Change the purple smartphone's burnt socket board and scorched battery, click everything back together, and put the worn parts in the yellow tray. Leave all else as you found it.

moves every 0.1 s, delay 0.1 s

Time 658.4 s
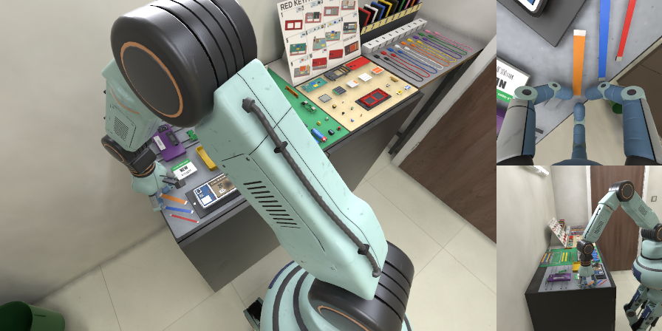C555 R435660335497600501429498430020t500482633i515509633m485509632e486532304

R502487501501499500500t500494500i505503500m495503501
R510479501501494500500t500485502i516509505m484509505
R521475502500488500500t500483507i519511510m481511510
R533478503500481499500t500484510m485508509
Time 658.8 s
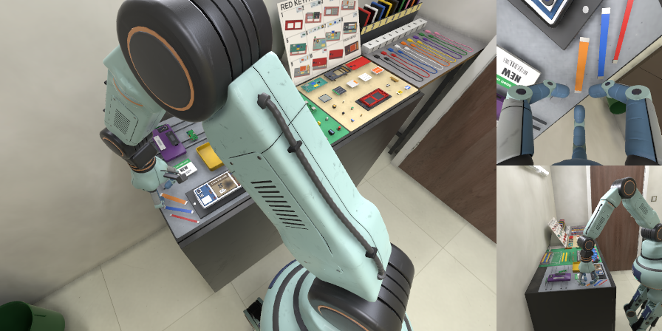C555 R440651336497600502435499424048t500469636i528516638m472516638e493526301

R541485503500475498500
R545493503499473498500
R546498504499472499500t500498501
R546500504500472499500t500499499
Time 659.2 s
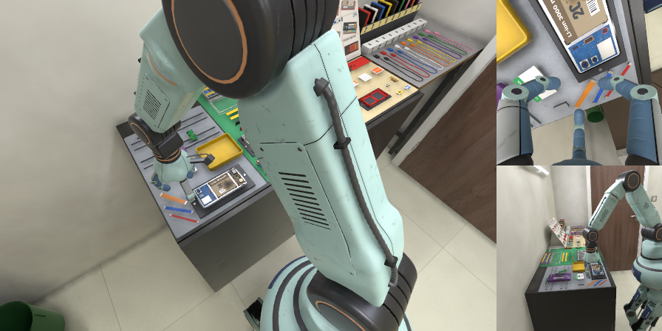C555 R459647337498600500470500405065t500460644i535520643m465520643e504519300

R546500503500473498500
R538501503500477498500
R529501502500482499500
R516501501500490499500
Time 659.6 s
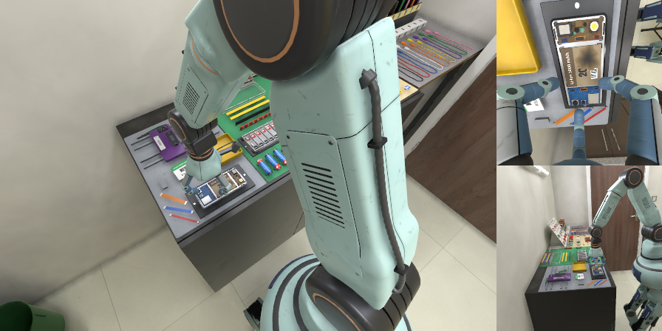C555 R477648338499600500506500400065t500459643i535520643m465520643e511516299

R505500500500497499500
hold
hold
R499509500500499500500
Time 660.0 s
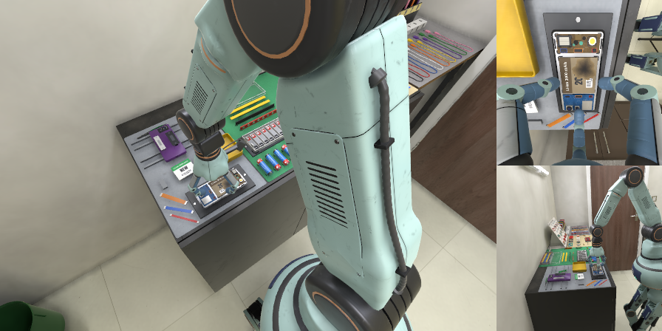C555 R477648338500600500507500400065t500459643i535520643m465520643e512515299

R499516500
R499512500
hold
Rt500506497i490494490m507496492
